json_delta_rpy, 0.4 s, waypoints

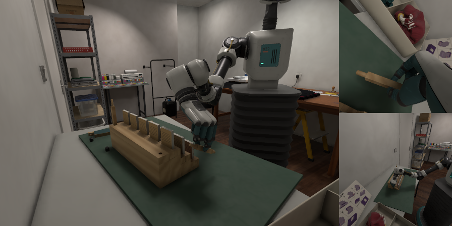R 614 -287 135, 13 -6 -99, 57 82 3, 3, tips 15 33 124, 16 59 125, 6 44 67, -10 41 59, -21 40 53. Base. Camera 1102 -246 387, -92 -26 -29, -26 96 -4

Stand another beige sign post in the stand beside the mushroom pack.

{"arm": {"position": {"x": 46.5, "y": -91.3, "z": 68.5}, "rotation": {"roll": -16.0, "pitch": -22.0, "yaw": 2.4}, "grip": 0.00, "thumb": {"thumb_x": 0.9, "thumb_y": 7.3, "thumb_z": -1.9}, "index": {"index_x": 0.9, "index_y": -6.5, "index_z": -2.1}, "middle": {"middle_x": 0.0, "middle_y": 1.0, "middle_z": -3.0}, "ring": {"ring_x": -1.0, "ring_y": 1.5, "ring_z": -1.5}, "little": {"little_x": 0.2, "little_y": 0.7, "little_z": -0.9}}, "base": {"forward": 0.1, "left": -0.1, "turn_left": 0.0}}
